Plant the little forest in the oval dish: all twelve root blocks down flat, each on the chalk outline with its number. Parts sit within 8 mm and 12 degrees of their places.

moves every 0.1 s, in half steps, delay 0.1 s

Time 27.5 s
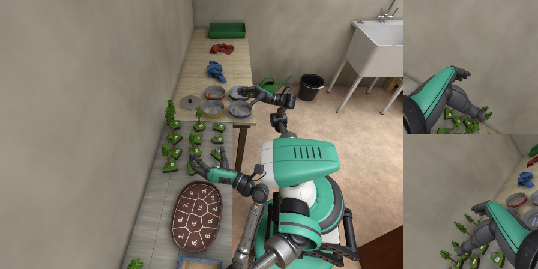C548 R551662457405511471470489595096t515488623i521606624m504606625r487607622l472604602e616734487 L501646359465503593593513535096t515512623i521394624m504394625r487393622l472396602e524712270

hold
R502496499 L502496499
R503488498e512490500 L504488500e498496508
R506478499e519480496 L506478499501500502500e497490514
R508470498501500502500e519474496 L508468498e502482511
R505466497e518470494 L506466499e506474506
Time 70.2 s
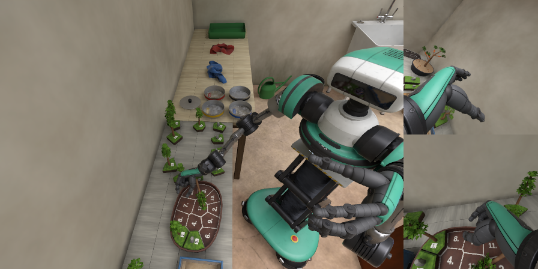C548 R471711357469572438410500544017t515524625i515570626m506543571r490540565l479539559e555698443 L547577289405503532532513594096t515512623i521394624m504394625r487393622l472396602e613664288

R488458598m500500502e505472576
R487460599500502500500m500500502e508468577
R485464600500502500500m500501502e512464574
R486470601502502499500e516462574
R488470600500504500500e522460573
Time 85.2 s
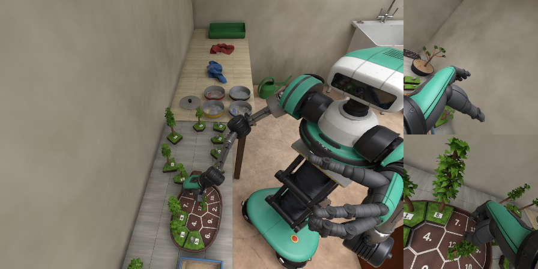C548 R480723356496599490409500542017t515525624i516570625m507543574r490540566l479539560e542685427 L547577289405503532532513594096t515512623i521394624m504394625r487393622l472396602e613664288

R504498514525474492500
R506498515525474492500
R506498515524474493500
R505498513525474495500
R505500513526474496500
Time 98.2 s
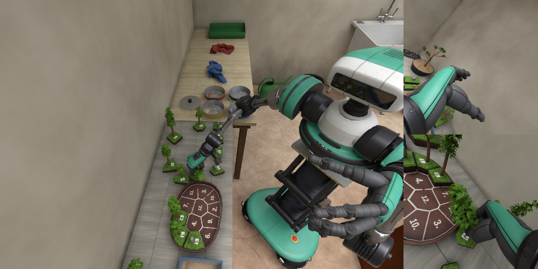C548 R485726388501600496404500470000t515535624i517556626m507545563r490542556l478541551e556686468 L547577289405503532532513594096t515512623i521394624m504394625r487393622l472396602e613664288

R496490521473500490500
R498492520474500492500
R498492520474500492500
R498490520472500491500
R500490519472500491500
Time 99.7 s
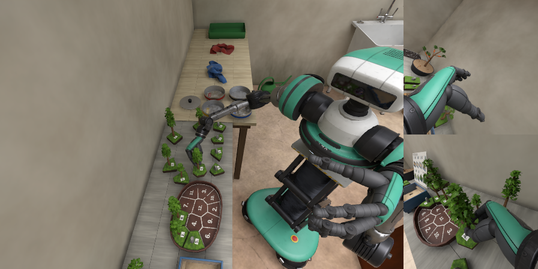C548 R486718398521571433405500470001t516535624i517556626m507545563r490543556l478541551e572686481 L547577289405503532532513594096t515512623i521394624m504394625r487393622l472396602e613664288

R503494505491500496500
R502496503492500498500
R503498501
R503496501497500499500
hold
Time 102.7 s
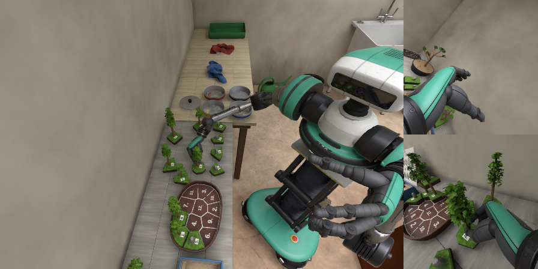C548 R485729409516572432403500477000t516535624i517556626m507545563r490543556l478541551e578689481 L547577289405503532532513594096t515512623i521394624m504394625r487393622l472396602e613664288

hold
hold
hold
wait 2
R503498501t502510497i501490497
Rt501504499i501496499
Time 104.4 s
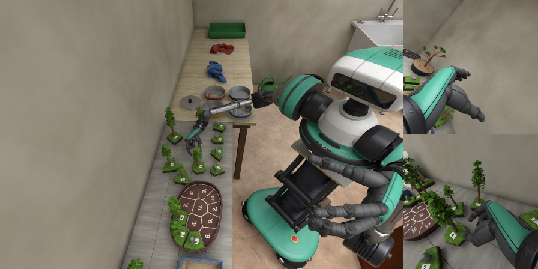C548 R482726421514572432402500480016t515525624i516568626m507543568r490541560l478540554e580688484 L547577289405503532532513594096t515512623i521394624m504394625r487393622l472396602e613664288

R482500541502534499500m500499503r500498504l501499503
R482502541502536499500m500501502
R482502541500536500500r500500502l500500501
R481502539500536500500r500501501l500500501
R483500538500536500500r500501501l500500501
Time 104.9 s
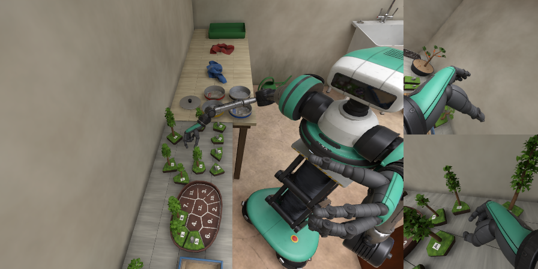C548 R477726433494572431400500509017t515524624i516569626m507543574r490539565l479539558e586687486 L547577289405503532532513594096t515512623i521394624m504394625r487393622l472396602e613664288

R483500538500536500500
R481500539501536502500
R481498539501536502500
R483500538502536499500
R482500536502536499500e505534465
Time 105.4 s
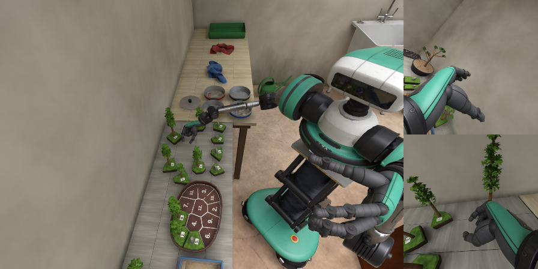C548 R471726445469572438411500545017t515524624i516569626m507544574r490540566l478539559e591693482 L547577289405503532532513594096t515512623i521394624m504394625r487393622l472396602e613664288

R481500535500538500500e498532462
R481502535500538500500e493534457
R479502536502536499500
R480502537502536499500
R482500543500536500500
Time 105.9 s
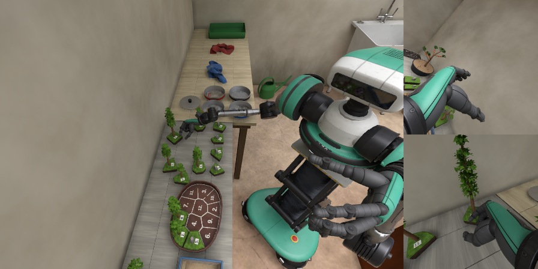C548 R465727456450572452431500572017t515524624i516569626m507544574r490540566l478539559e590702472 L547577289405503532532513594096t515512623i521394624m504394625r487393622l472396602e613664288

R485502549500536500500
R489502548502532499500
R490502541502526499500
R486504527500516500500
R484504512501508502500
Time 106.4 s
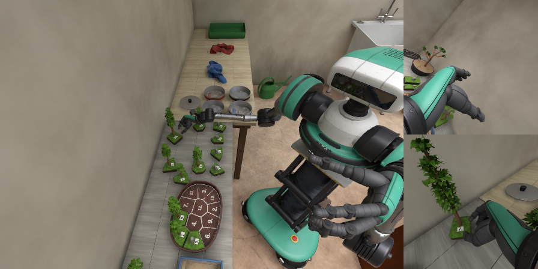C548 R461727467439573468454500589017t515524624i516569626m507544574r490540566l478539559e586706463 L547577289405503532532513594096t515512623i521394624m504394625r487393622l472396602e613663288

hold
R498500501500502500500
hold
R500498500
R497500499
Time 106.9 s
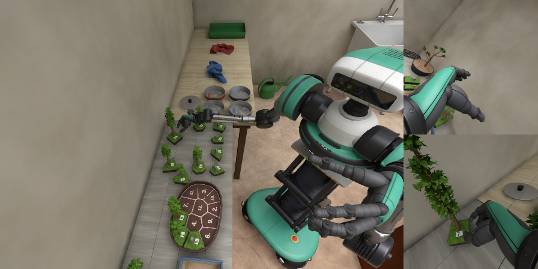C548 R459728470437573472459500591017t515524624i516569626m507544574r490540566l478539559e584707461 L547577289405503532532513594096t515512623i521394624m504394625r487393622l472396602e613664288

R492502498
R483504494t500503500i499497500
R468508489i500495499
R458514488t501508499i501491498m500500498r500500498l501501499e460490491
R463512489t500501500i500498500m499500500r500500501l501501501
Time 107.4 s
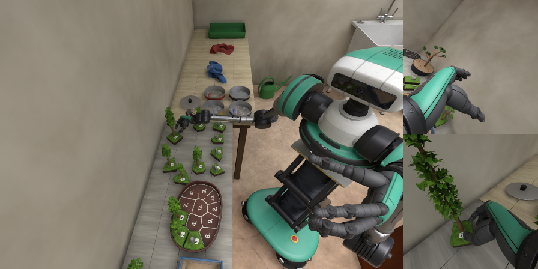C548 R455729469437573472459500591014t515526624i515567626m507544574r490540566l478539559e580706460 L547577289405503532532513594096t515512623i521394624m504394625r487393622l472396602e613664288

R476506491i500502500m500500501r500500501
R490502494i499504501m500500501l500500501
hold
hold
Rt500503500i500497500
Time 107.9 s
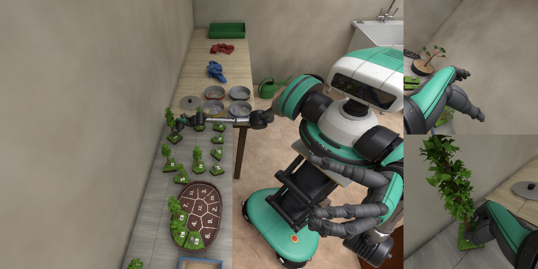C548 R449731467437573472459500591013t515527624i515566625m506544574r490540566l479539560e574705458 L547577289405503532532513594096t515512623i521394624m504394625r487393622l472396602e613664288

Rt500505500i501494500
Rt500505500
Rt500504500i501494500
Rt500499500i500494500
Rt500499500i500494500
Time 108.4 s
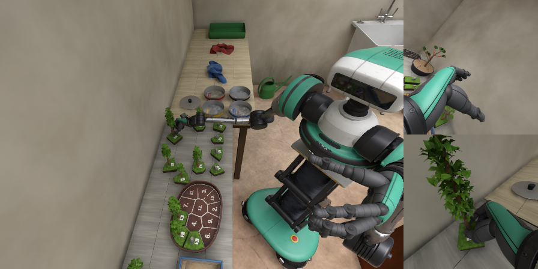C548 R449731467437573472459500591005t515532624i516559626m506544574r490540566l479539560e574705458 L547577289405503532532513594096t515512623i521394624m504394625r487393622l472396602e613664288

Rt500501499i500498499
Rt500507498i501494497m500500499r500500499l500500499
Rt501512497i502491496m500500497r500500497l500500497
Rt501513497i502489496l501500497
Rm500500497r500500497
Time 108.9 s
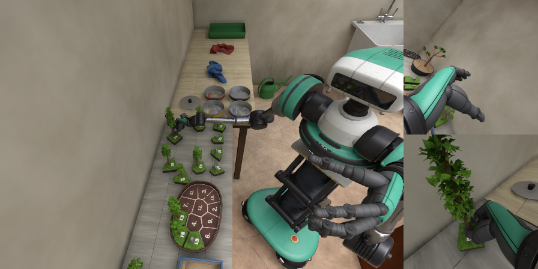C548 R449731467437573472459500591003t515532624i516556625m506544573r490540565l478539559e574705458 L547577289405503532532513594096t515512623i521394624m504394625r487393622l472396602e613664288

Rm500500497r500500497l501501498
Rm500500497l501500498
Rm500500497r500500497l500500498
Rm500500497l500500498
Rm500500497r500501497l500500498
R501490497
R503478493500498500500m500500497r500501498l500501498
R510460482500492500500
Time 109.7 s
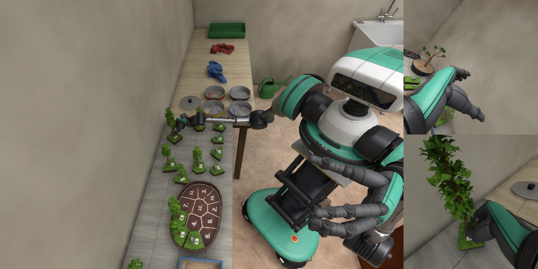C548 R449731467437573472459500591002t515533624i516557625m507544566r490541558l479540553e574705458 L547577289405503532532513594096t515512623i521394624m504394625r487393622l472396602e613664288

R520446467500486500500
R530438449500480500500t503511497m500501499r500501499l500501499
R538436435500476500500e522498522
R543440428500474500500e523496523
R545442427500472500500r499501499e519496521
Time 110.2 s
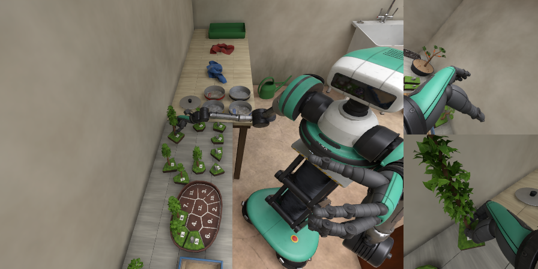C548 R455717456442573464447500585003t515533624i516557625m507545563r490542557l478541551e579705462 L547577289405503532532513594096t515512623i521394624m504394625r487393622l472396602e613664288

R544442425500472500500e512494516
R540442423500474500500e503492512
R531442419500474500500
R523442417500474500500
R512444414500478500500
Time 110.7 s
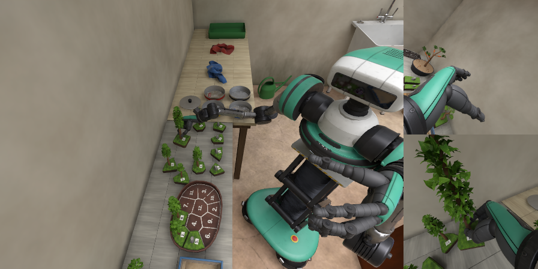C548 R466702435452573451428500570003t515533624i516557625m507545563r490542556l478542551e581703466 L547577289405503532532513594096t515512623i521394624m504394625r487393622l472396602e613663288

R501448411499480498500
R494454408499484498500
R490460406500488500500e441482475
R490470401500490500500
R492478400
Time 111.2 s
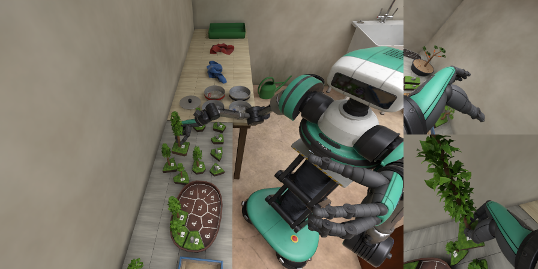C548 R466689410461573444418500557003t515533624i516557625m507545563r490542556l478542551e567699461 L547577289405503532532513594096t515512623i521394624m504394625r487393622l472396602e613664288

R494492399
R497506397498502501500
R502524401498504501500
R508540407498504501500
R514556417500506500500e506516452
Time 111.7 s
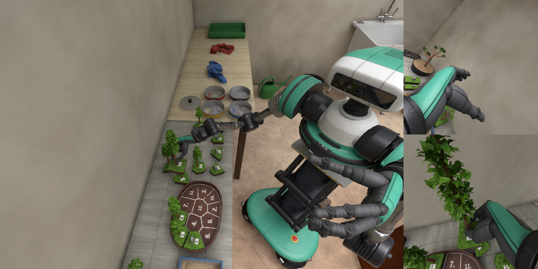C548 R464688385462573443417500556003t515533624i516557625m507545563r490542556l478542551e557699445 L547577289405503532532513594096t515512623i521394624m504394625r487393622l472396602e613663288

R517568427500508500500e513518460
R519576435498508501500e522520463
R521578441498506501500
R520572451500506500500
R517560462
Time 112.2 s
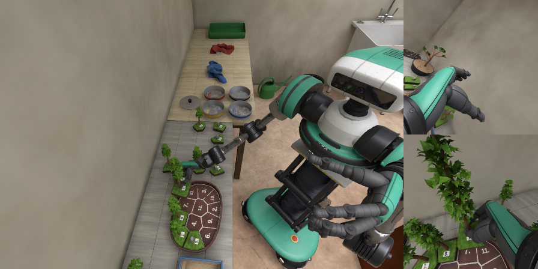C548 R468708362458573446421500561003t515533624i516557625m507545563r490542556l478542551e561704433 L547577289405503532532513594096t515512623i521394624m504394625r487393622l472396602e613663288

R511540472500504500500
R507524484
R503510493
hold
hold
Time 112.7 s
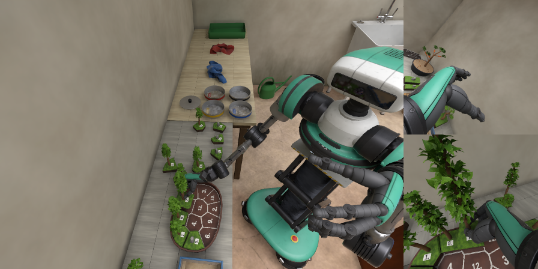C548 R471718355456573447423500564003t515533624i516557625m507545563r490542556l478542551e565706428 L547577289405503532532513594096t515512623i521394624m504394625r487393622l472396602e613663288

hold
hold
Rt502512496i501490496r500501500
hold
hold
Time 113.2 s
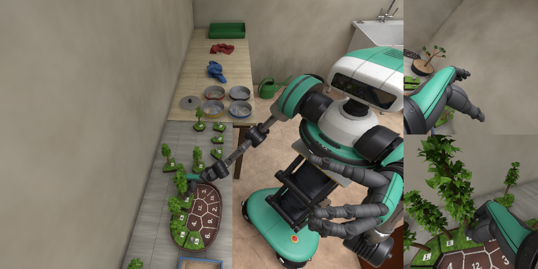C548 R471718355456573447423500564003t515533624i516557625m507545563r490543556l478542551e565706428 L547577289405503532532513594096t515512623i521394624m504394625r487393622l472396602e613664288

R501498502
R502500503
R502502503
R502502503501500497500
R502504503
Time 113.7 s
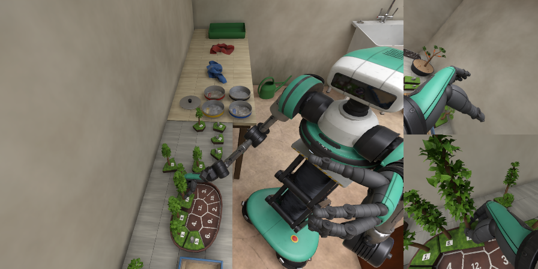C548 R471719356457573447423500564002t515534624i516557625m507545563r490543556l478542551e565706429 L547577289405503532532513594096t515512623i521394624m504394625r487393622l472396602e613664288

R501506502
R501510502
R502510499
R502510499
R500510500
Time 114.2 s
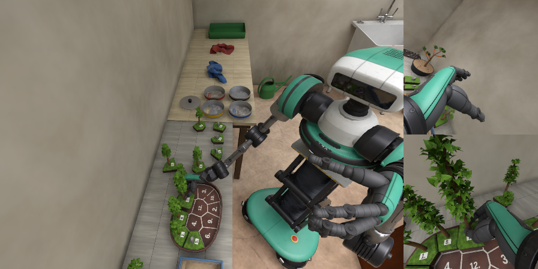C548 R471721356457574447423501564002t515534624i516557625m507545563r490543556l478542551e565706429 L547577289405503532532513594096t515512623i521394624m504394625r487393622l472396602e613664288

R500510500
R500508500
R500508500
R500510500
R499510498500498500500e496498505
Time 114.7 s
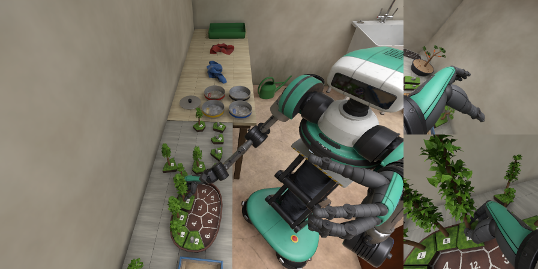C548 R471724356457574447423501564002t515534624i516557625m507545563r490543556l478542551e566707429 L547577289405503532532513594096t515512623i521394624m504394625r487393622l472396602e613664288

R497510499
R497508499
R500510500
R500508500
hold
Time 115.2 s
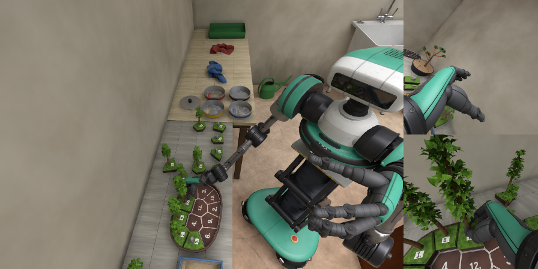C548 R471727356458574447422501563002t515534624i516557625m507545563r490543556l478542551e566706429 L547577289405503532532513594096t515512623i521394624m504394625r487393622l472396602e613664288

hold
Rt502510497i501491497
Rt501505499i501496499
R503496501t500499500i500501500
R504494502t500499500
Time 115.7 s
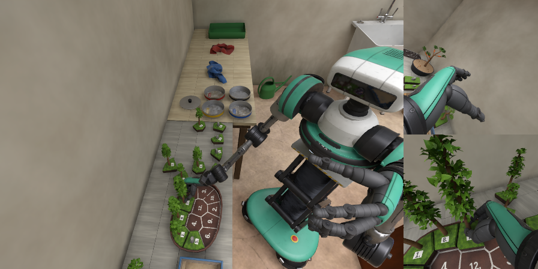C548 R471728356458574447422501563003t515534624i516557625m507545563r490543556l478542551e566706429 L547577289405503532532513594096t515512623i521394624m504394625r487393622l472396602e613664288

R508494509501500502500t500498500i500501500
R517494520t500498500i499502500
R527490533t500496500i499504500
R535486544498498501500t500498500m500498503r500498503l500498504
R541478553498492501500t500493500i500508500m500499503r500497504l500499503e525504569
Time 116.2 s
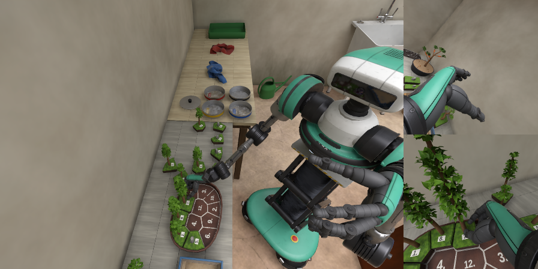C548 R474726360457574447422500563008t515530624i515561625m507545563r490543556l478542551e568708434 L547577289405503532532513594096t515512623i521394624m504394625r487393622l472396602e613664288

R545468557500486500500t500491500i500511500m500499507r500498507l501498506e521496583
R550458565502476499500m500500504e522484599
R557456569502468499500r500500504l500500503e525472613
R558460563502464499500m500500505r500500502l500500502e527458616
R557466557501464497500r500500502
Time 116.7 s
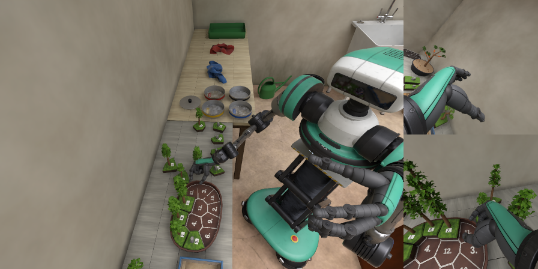C548 R487717376466573441413500549022t515521624i515573625m507544569r490540564l478539558e576705458 L547577289405503532532513594096t515512623i521394624m504394625r487393622l472396602e613664288

R553476550501464497500
R550486545500462500500r500500501l501500501
R546492542500462500500
R544494546502464499500
R542496554502464499500
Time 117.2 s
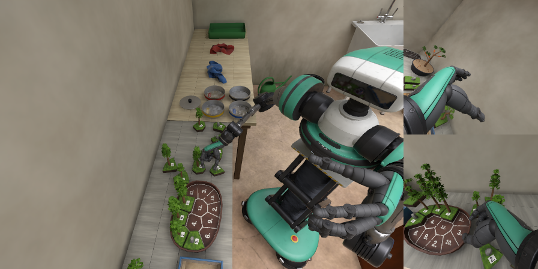C548 R502711389488574434402500517023t515520624i515573625m507544574r490540566l479539559e585690483 L547577289405503532532513594096t515512623i521394624m504394625r487393622l472396602e613664288

R539496565502466499500
R532498581502474499500e563440544
R524500595500484500500e585480517
R516510602500494500500e594518490
R511522601503500501500e591544469
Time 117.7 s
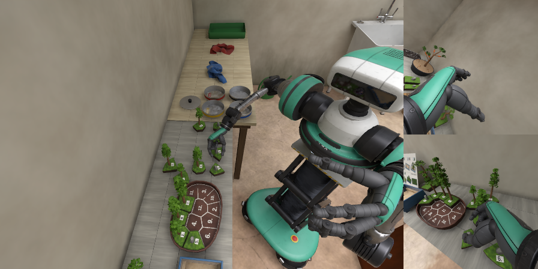C548 R512711409506575435400500491023t515520624i515573625m507544574r490540566l479539560e601675496 L547577289405503532532513594096t515512623i521394624m504394625r487393622l472396602e613664288

R503536596e570544465
R500550591502502499500
R498556578
R497554562
R498542536
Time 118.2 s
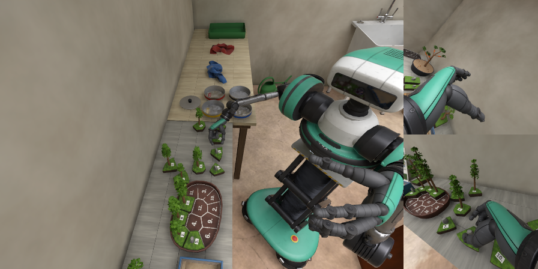C548 R514721434505576435400500493023t515520624i515573625m507544574r490540566l479539560e617682490 L547577289405503532532513594096t515512623i521394624m504394625r487393622l472396602e613664288

R499528514503500501500
R499514503
hold
hold
hold
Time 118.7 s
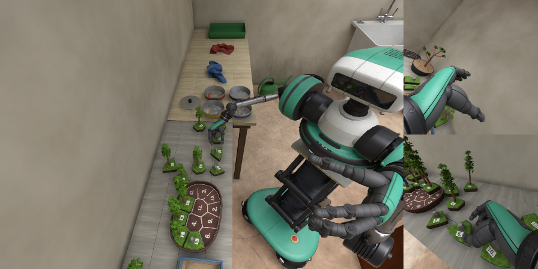C548 R514728439505577436400500493023t515520624i515573625m507544574r490540566l479539560e618684489 L547577289405503532532513594096t515512623i521394624m504394625r487393622l472396602e613664288

R499506494
R498512485t500503500i500497500
R497522476
R498530469t501508499i501492499m500500498r500500498l500500498
R498524473t500501500i500499500m499500500r500500501l500499500
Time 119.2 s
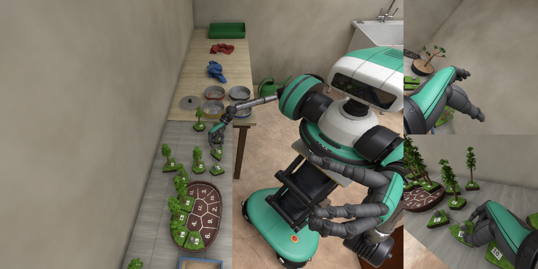C548 R513732436505577436400500493019t515523624i515570625m507544574r490540566l479539560e617685488 L547577289405503532532513594096t515512623i521394624m504394625r487393622l472396602e613664288

R499516482r500500501l500500501
R499508491m500500501r500500501l500500501
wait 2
Rt500503500i500498500
Rt500505500i500495500
hold
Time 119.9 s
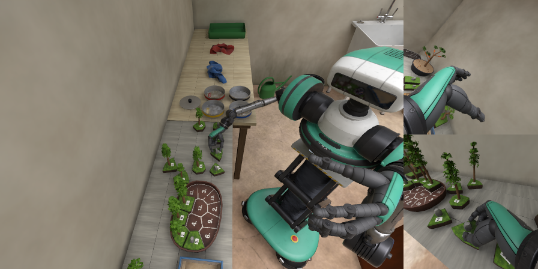C548 R513735432505577436400500493018t515524624i516569625m506544574r490540566l478539560e615687487 L547577289405503532532513594096t515512623i521394624m504394625r487393622l472396602e613664288

Rt500504500i500495500
Rt500504500i500495500
Ri500495500
Rt500504500i500495500
Rt500504500i500499500
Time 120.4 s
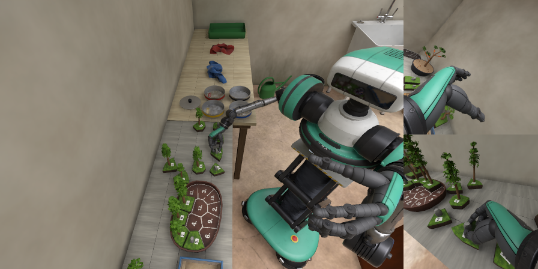C548 R513735432505577436400500493007t515531624i516562626m506544574r490540566l478539560e615687487 L547577289405503532532513594096t515512623i521394624m504394625r487393622l472396602e613664288

Rt500501500i500497499
Rt500505498i501493497m500500499r500500499l501500499
Rt501509497i502488496m500500497r500500497l501500497
Rt501512496i502488496
Rm500500497r500500497l501500497
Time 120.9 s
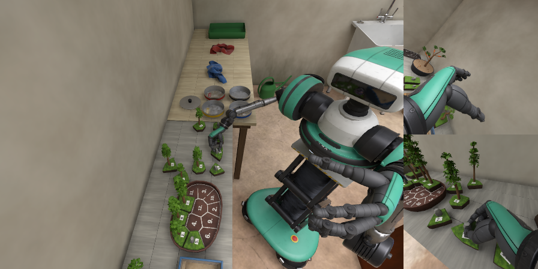C548 R513735432505577436400500493005t515532624i516559625m507544572r490540564l479539558e615687487 L547577289405503532532513594096t515512623i521394624m504394625r487393622l472396602e613664288

Rm500500497r500500497l501501497
Rm500500497
Rm500500497r500500497l500500498
Rm500500497l500500498
Rm500500497r500501497l500500498
R502490499
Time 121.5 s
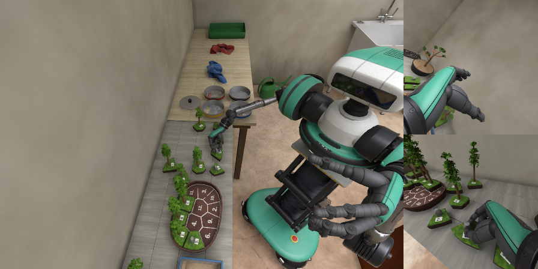C548 R513735432505577436400500493005t515532624i516560625m507544567r490540560l479539554e615687487 L547577289405503532532513594096t515512623i521394624m504394625r487393622l472396602e613664288

R501476495m500500497r500501498l500501499
R500458484500494500500
R498442469500488500500
R495434449500484500500m500501499r499501499l500501499e460484519
R493434430500480500500
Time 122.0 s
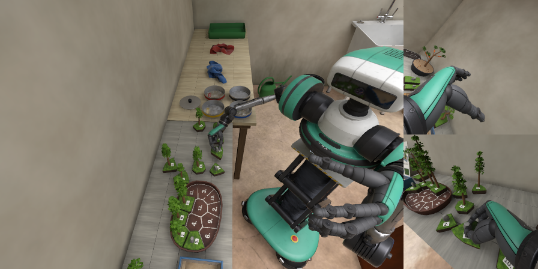C548 R513727429507577437401500489005t515532624i516560625m507544564r490541557l479541552e613685489 L547577289405503532532513594096t515512623i521394624m504394625r487393622l472396602e613664288

R491446415500480500500
R489460407500486500500r500502499
R488474402500492500500
R488486398
R488496398498504501500
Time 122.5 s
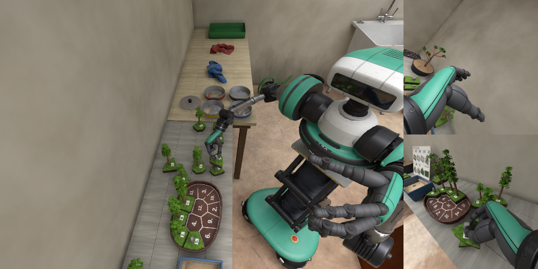C548 R510714405517577439403500474005t515532624i516560625m507545563r490543556l478541551e595683491 L547577289405503532532513594096t515512623i521394624m504394625r487393622l472396602e613663288

R488504398498510501500
R486508399500514500500
R486510399500518500500
R485510397498522501500e470574406
R484510395498524501500
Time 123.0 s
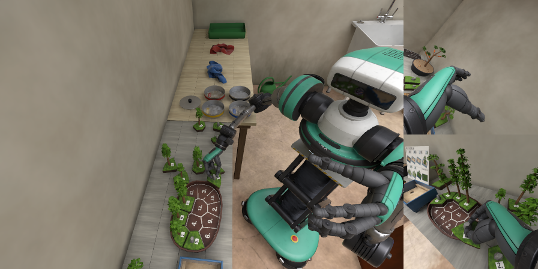C548 R506716378511577437401501483005t515532624i516560625m507545563r490543556l478541551e577691479 L547577289405503532532513594096t515512623i521394624m504394625r487393622l472396602e613663288

R484508395500524500500
R484508395500526500500
R483508394499528503500
R485510393499528503500
R486512394500528500500t503511497
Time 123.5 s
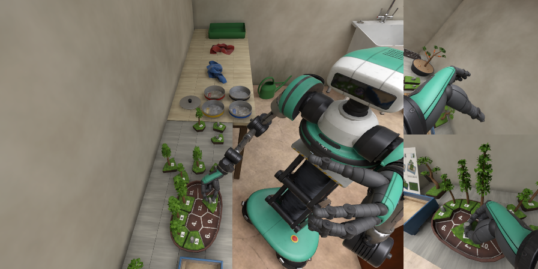C548 R500719347494577436400500509005t515532624i516560625m507545563r490543556l478541551e572707448 L547577289405503532532513594096t515512623i521394624m504394625r487393622l472396602e613663288

R488512398500530500500e497504378
R490512408500528500500e484488403
R492510423500522500500e472478429
R494508447500516500500e474480453
R498504469500510500500e483486471
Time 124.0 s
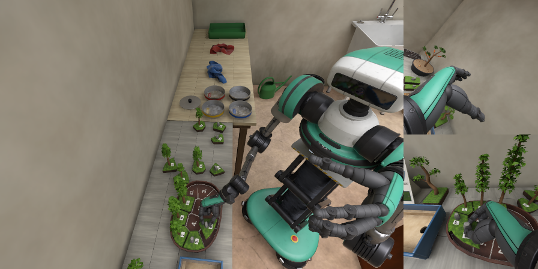C548 R496722323480577439405500532005t515532624i516559625m507545563r490543556l478541551e568707420 L547577288405503532532513594096t515512623i521394624m504394625r487393622l472396602e613663288

Re492494486
R501498497
hold
hold
R500500500
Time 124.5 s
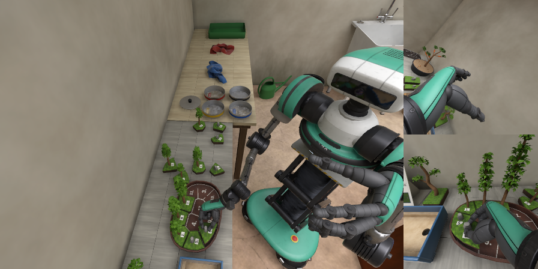C548 R496723321478577440406500535005t515532624i516559625m507545563r490543556l478541551e566705416 L547577289405503532532513594096t515512623i521394624m504394625r487393622l472396602e613664288

R501502502501502502500e496498505
R503504505500502504500e490496511
R501504506501502506500e489496513
R501504506e490496511
R500506504
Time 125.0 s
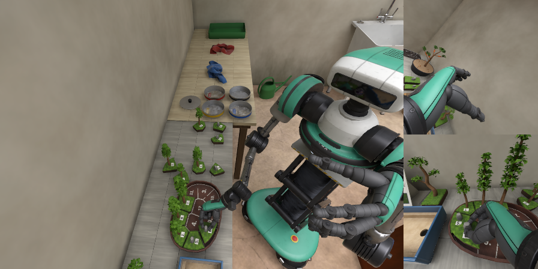C548 R496724321475577441407497536005t515532624i516559625m507545563r490543556l478541551e564704418 L547577289405503532532513594096t515512623i521394624m504394625r487393622l472396602e613663288

R501510502
R500512500
R502510499501500502500
R502510499
R501510502
